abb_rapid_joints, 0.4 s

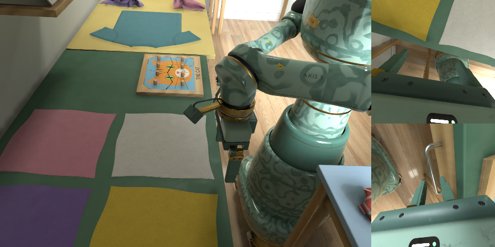R joints 4 -3 -36 75 143 74 115, 360 -49 713, 34 -2 -94, 94 -6 34, 31. L joints 32 46 -42 87 84 -102 57, 438 351 864, -1 1 -100, 0 -100 -1, 110. Torso joints 430. Base. Camera 577 760 1307, -9 -76 -65, -100 7 5
T_ROB_R: MoveAbsJ [4.2,-2.7,-36.4,75.1,143.2,73.8,114.7], vmax, fine, tool0;
T_ROB_R: g_MoveTo 30.9;
T_ROB_L: MoveAbsJ [32.1,45.8,-42.2,86.9,84.1,-102.2,57.2], vmax, fine, tool0;
T_ROB_L: g_MoveTo 110.0;
Set_torso [430.3];
Set_base [0.0,0.0,0.0];

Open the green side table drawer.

T_ROB_R: MoveAbsJ [5.0,-3.5,-35.8,71.8,143.7,71.0,115.8], vmax, fine, tool0;
Set_base [-0.2,0.0,0.0];
